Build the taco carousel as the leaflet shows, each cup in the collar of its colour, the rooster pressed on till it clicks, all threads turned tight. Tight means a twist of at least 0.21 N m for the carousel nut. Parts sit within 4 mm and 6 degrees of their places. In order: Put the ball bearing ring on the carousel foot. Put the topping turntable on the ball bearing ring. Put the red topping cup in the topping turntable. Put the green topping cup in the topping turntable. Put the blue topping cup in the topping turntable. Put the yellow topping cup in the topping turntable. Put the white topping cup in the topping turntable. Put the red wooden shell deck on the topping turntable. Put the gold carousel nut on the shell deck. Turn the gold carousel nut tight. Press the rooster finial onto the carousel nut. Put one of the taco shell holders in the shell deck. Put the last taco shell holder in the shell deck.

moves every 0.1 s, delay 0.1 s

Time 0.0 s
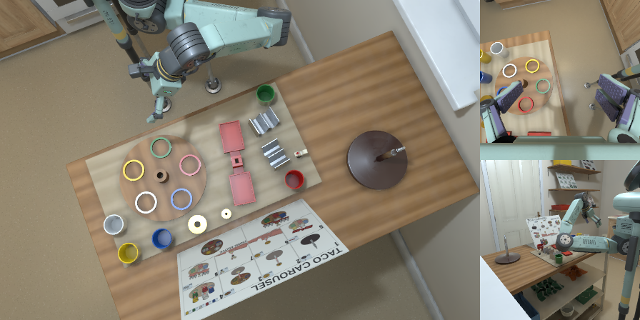C580 R439718330445582486480504598120e521728385

hold
B500502505
B499506518
B498512535
B498518551
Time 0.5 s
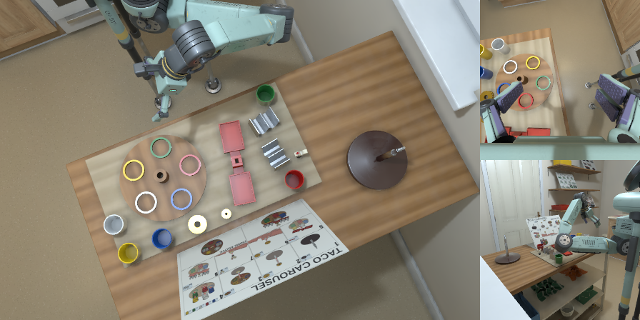C580 R444718332446582484477503597120e524728387

B497522560
B497523566
B496522564
B497519555
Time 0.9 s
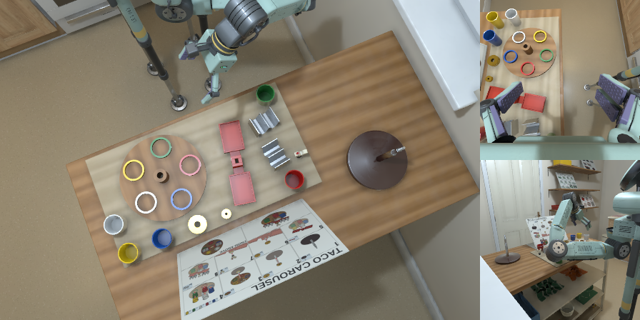C580 R474718344449582474460504592120e541728411

B498515542
B499509526
hold
hold
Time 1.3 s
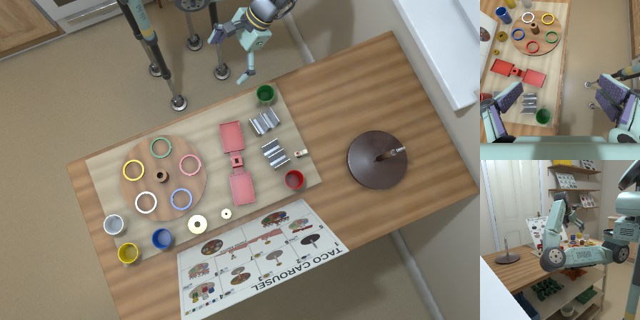C580 R491718354452582469450504587120e551728431

hold
hold
hold
R498501494500500500460
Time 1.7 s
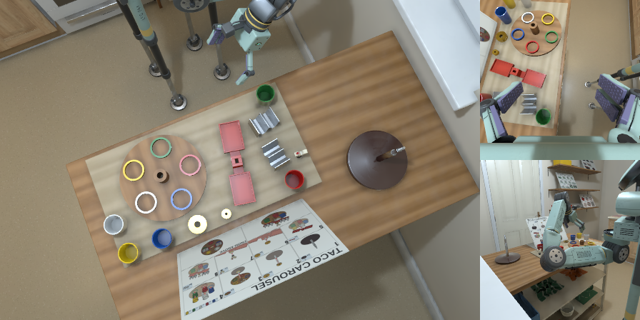C580 R490718353452582469451504587120e551728431

R496503487500499500460
R494506475500497500460
R491508464500493501460
R489510455500488502464
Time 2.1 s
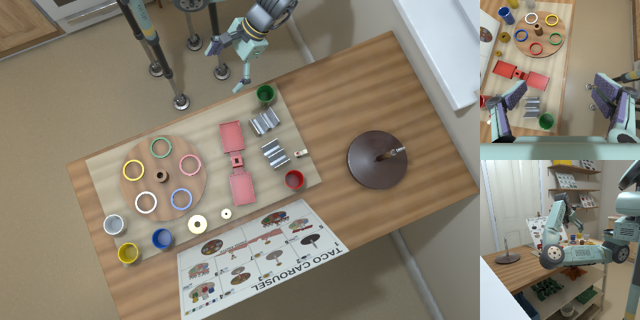C580 R488720346453582468448503585106e552727427

R488512451500484502500
R487514449500481502500
R487514450499481502500
R488515451499481502500
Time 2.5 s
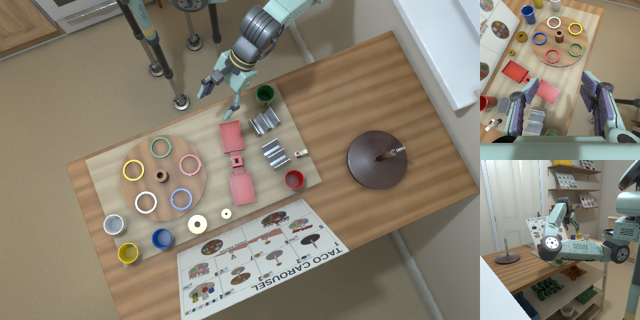C580 R482726323460581458428500569074e550719416

R488515450498480502500
R488516450498480503500
R488517450498480503500
R489518450498480502500
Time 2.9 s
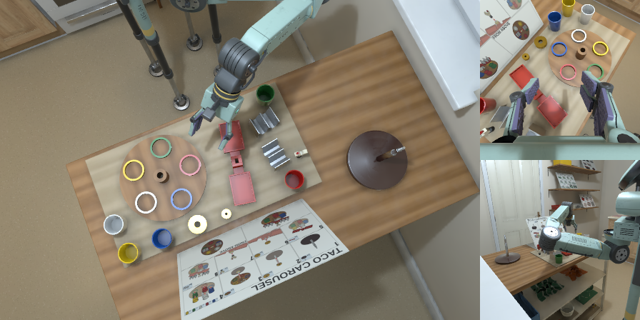C580 R478732305469580448413498550074e548712407

R489517452498481502500
R489518451498480502500e483486461
R489520452498480502500e483501455
R489522452497480501500e481506453
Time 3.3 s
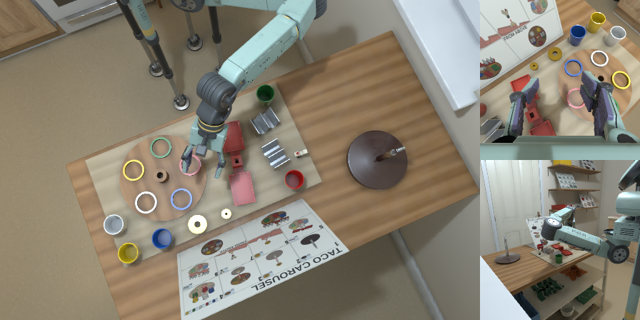C580 R473739285482578440403497524074e542705392

R490524452497480501500
R490525453497480501500
R491527455497482501500
R493528461498486501500
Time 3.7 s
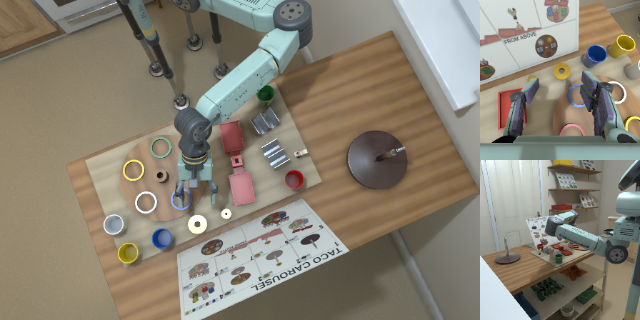C580 R468751263500576435400495494074e529707369

R496528468498490501500
R498523479
R499516488499498500500
R500508495
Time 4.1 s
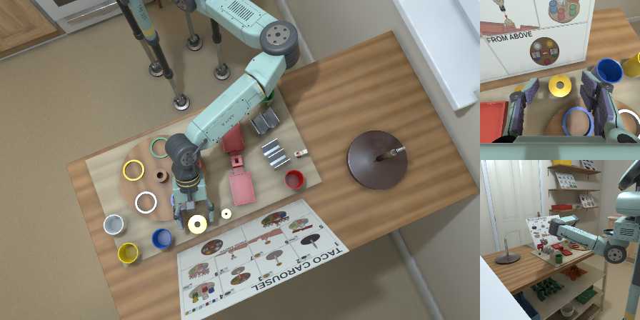C580 R467760253505575435401494485074e524711360

hold
hold
hold
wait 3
R499504499
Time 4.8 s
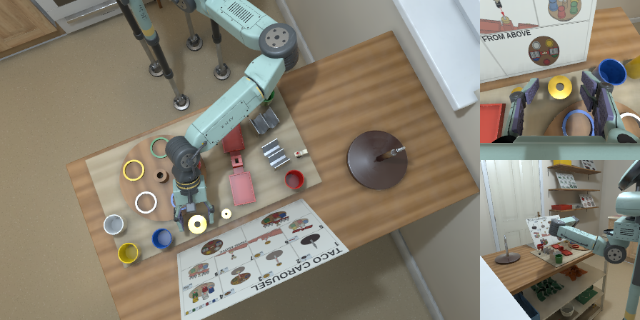C580 R467761252506575434401494485074e524712360

R499510498
R499517497
R500520496
R501518496
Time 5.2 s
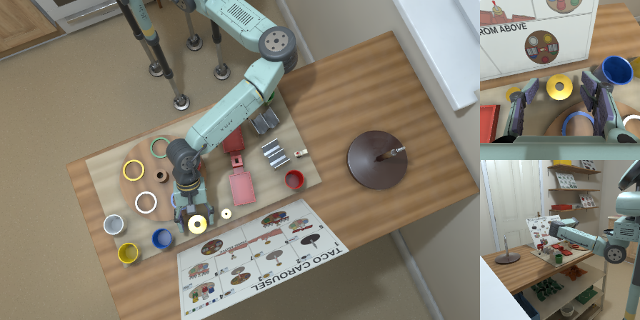C580 R467767251506575434401494485074e523715358

R501511497500500500470
R500505499
R500502500
hold
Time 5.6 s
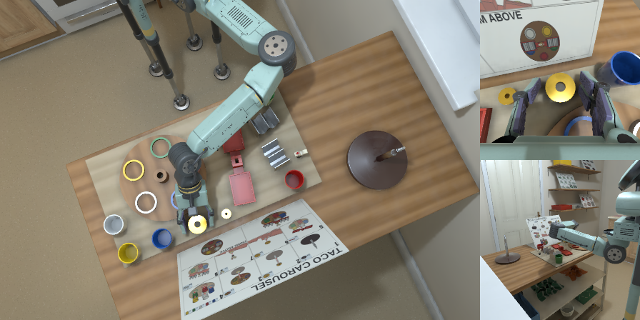C580 R467770250506575434401494485061e523717358

R500501500
hold
hold
hold
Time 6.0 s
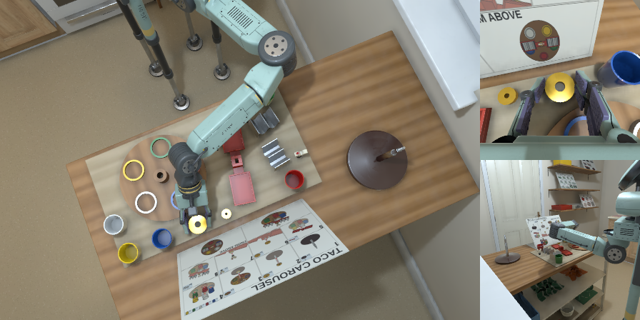C580 R467770250506575434401494485053e523717358

R500495500
R501488501
R507477505500499500500
R514470511
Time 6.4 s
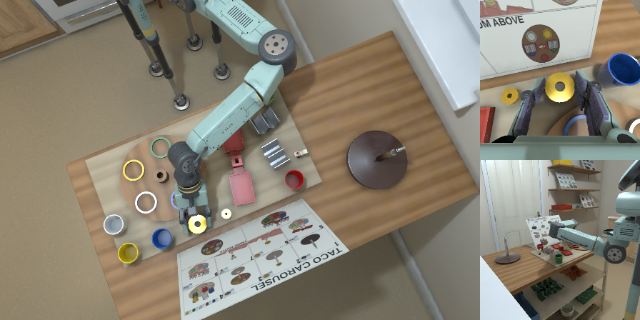C580 R468766251506575435401494484053e524714359

R526466516500498500500
R536467520500496500500
R543469521500494500500
R545471521500493500500
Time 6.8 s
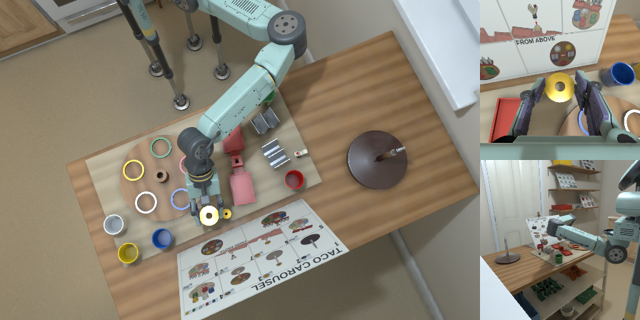C580 R479754258508575435402494481053e529709367

R546473521500492500500e517493530
R547474521500492500500e518502528
R548477520500492500500e516502528
R549478519500492500500e512496528
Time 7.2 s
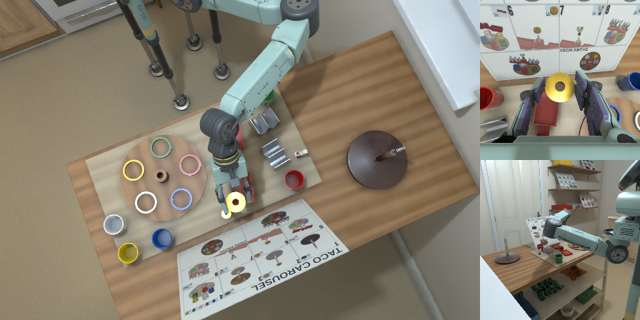C580 R500742268516575436405494469053e538707383

R551478520500491500500e510493529
R550479520500492500500e509494528
R550481519500492500500e508495527
R551480519500492499500e506496525
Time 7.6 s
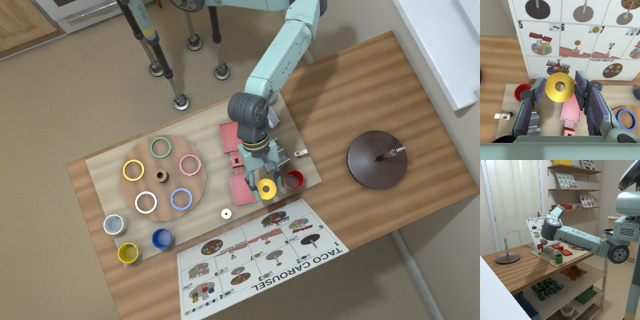C580 R522733276523575438409493458053e543704395

R550481520501492499500
R550482519500492500500
R551483519500492500500
R551484518500492500500
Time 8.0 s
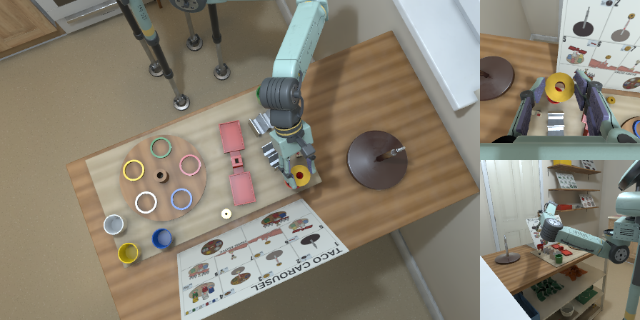C580 R543726284530575441415494448053e544703405

R553485518500492499500
R552486518500492499500
R552487518500492500500
R552487517500492500500
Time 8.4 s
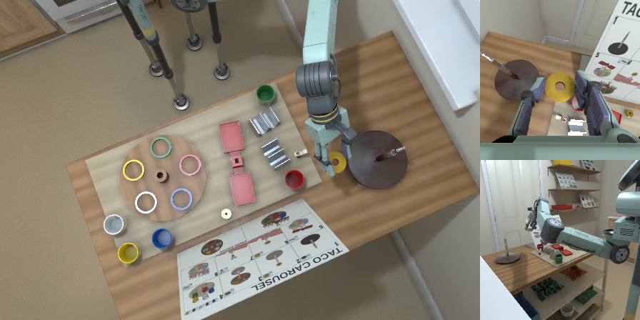C580 R562720291536575445420494440053e545703410

R553489516500492499500
R554491516500492499500
R555493515500492499500
R553496513499493500500
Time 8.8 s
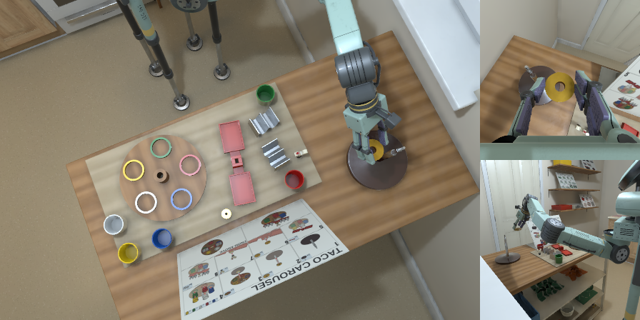C580 R585716298542576450428494431053e545702412

R549502508499495499500
R542507505500497499500
R529510500
R516509497
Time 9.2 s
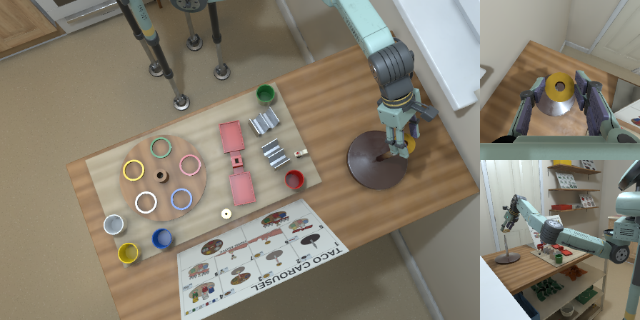C580 R604717301545576452432494427053e546704409

R505505497
hold
hold
hold
hold
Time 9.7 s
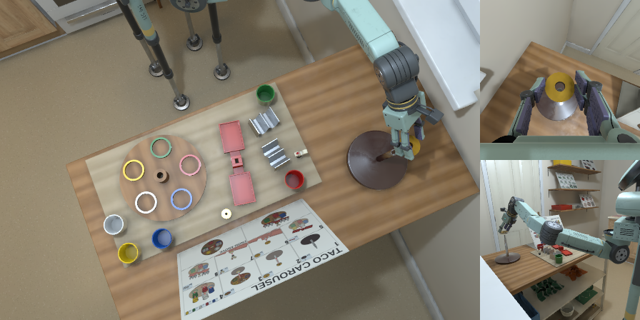C580 R607719300545575452432494427053e546706407

hold
R500500500
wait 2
R500504500
R500509501
R500513501
R500514501
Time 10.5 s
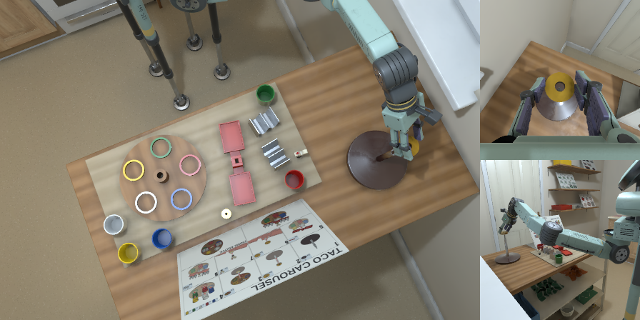C580 R607722300545575452432494427053e547707408

R500517500
R500520500
R500520500
R500517500
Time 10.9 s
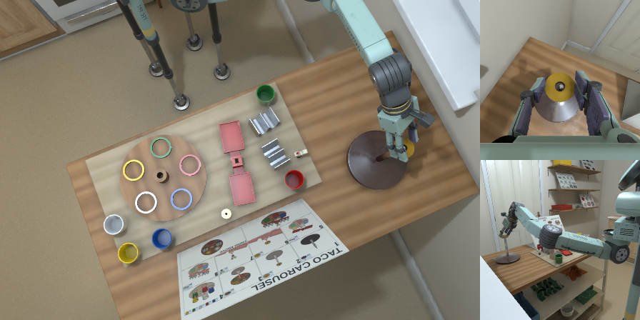C580 R607730300545575452432494427053e548711410

R500514501
R500515500
R501515500
R500514500
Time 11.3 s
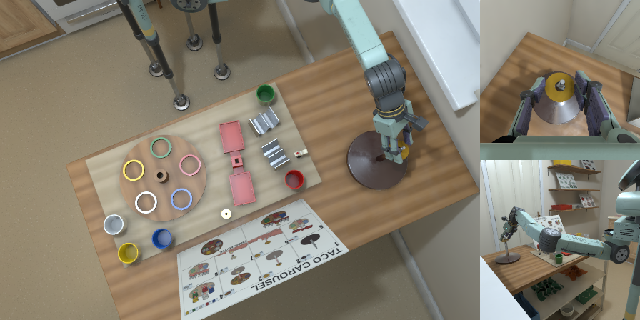C580 R607736300545575452432494427053e549714412

R501514500
R501515500
R501516501
R501516501
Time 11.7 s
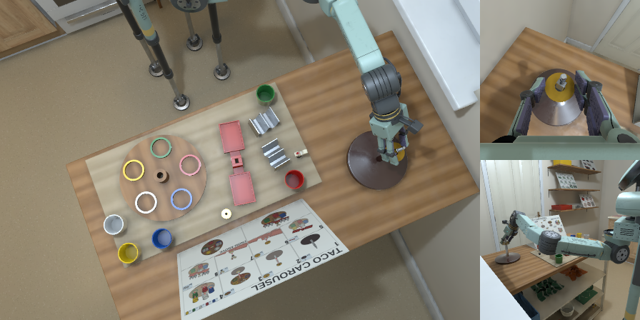C580 R606741300545575452432494427053e550716412

R501518500
R501521501
R501529501
R501535501
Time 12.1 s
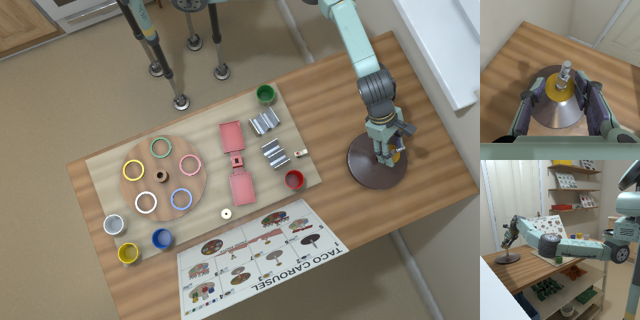C580 R606749300545575452432494427053e550720414

R501534500
R501528500
R501520501
R501513501
